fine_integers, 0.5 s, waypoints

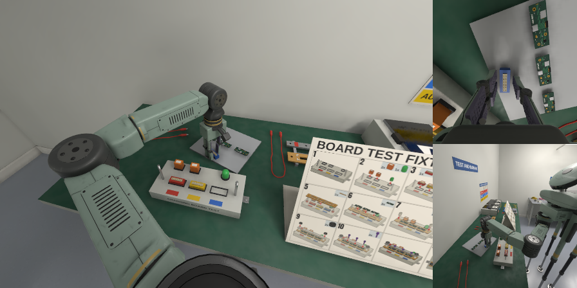R 728 -19 31, 0 0 -100, 56 -83 0, 31. Base. Head -3 43. Camera 239 -4 533, 73 -4 -68, -5 -100 0
72803,-1856,3129,30002,9233,-10,3141,0,0,0,-521,7546

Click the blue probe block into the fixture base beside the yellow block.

72806,-1865,3118,30023,9161,-10,45,1,-5,0,-521,7546
